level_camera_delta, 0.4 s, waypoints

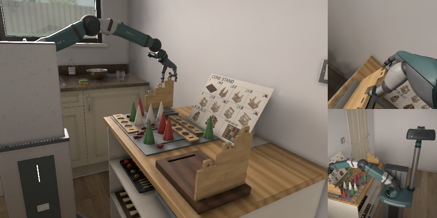R 44 268 1418, 0 100 0, 88 0 47, 52, tips 14 1 125, 15 92 126, 6 44 74. Base. Camera 473, 1 31 95, 100 -4 0

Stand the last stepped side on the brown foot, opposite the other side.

R500501500500500500493t500505500i500495500m500500500 B500500500
